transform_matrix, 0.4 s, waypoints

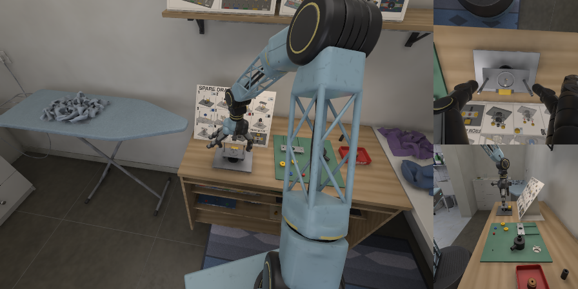R 686 -69 908, 0 0 -100, 41 91 0, 114, tips 0 -70 176, 30 119 162, 0 67 178, -30 123 159. Camera 19 184 1638, 68 -17 -71, -24 -97 0
matrix: -0.911 0.412 -0.003 0.686 0.412 0.911 -0.002 -0.069 0.002 -0.003 -1.000 0.908; gripper: 0.114; thumb: 0.000 -0.070 0.176; index: 0.030 0.119 0.162; middle: 0.000 0.067 0.178; ring: -0.030 0.123 0.159

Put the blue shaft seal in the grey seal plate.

matrix: -0.925 0.381 -0.001 0.680 0.381 0.925 -0.003 -0.079 0.000 -0.004 -1.000 0.957; gripper: 0.088; thumb: 0.000 -0.061 0.176; index: 0.030 0.124 0.156; middle: 0.000 0.048 0.178; ring: -0.030 0.125 0.157
